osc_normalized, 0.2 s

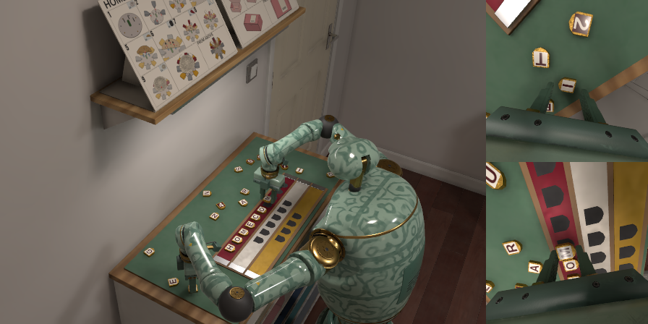R 482 -67 53, -1 0 -100, -99 -10 1, 34. L 451 423 46, -1 0 -100, -70 71 1, 51. Base. Camera -316 1269 1407, 45 -65 -61, -81 -59 3

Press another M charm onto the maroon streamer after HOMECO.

[0.000, 0.000, 0.000, 0.000, 0.000, 0.000, 1.00, 0.000, 0.000, 0.000, 0.000, 0.000, 0.000, 0.08, 0.000, 0.000, 0.000]
